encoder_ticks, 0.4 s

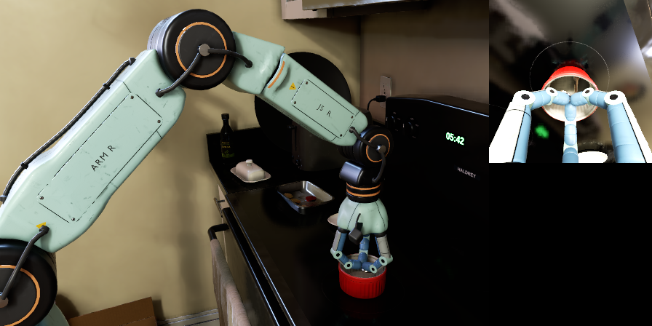R joints 34 38 86 4 52 -105, 464 -314 960, -1 0 -100, 35 94 0, 3, tips 0 -11 133, 8 4 132, -8 5 133. Torso joints 302. Camera -240 -519 1435, 79 51 -33, 52 -85 -8
2430,2482,3023,2092,2638,850,3,0,-11,133,8,4,132,-8,5,133,302

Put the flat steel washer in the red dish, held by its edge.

2430,2481,3023,2092,2639,850,11,0,-15,133,12,6,132,-12,7,133,302
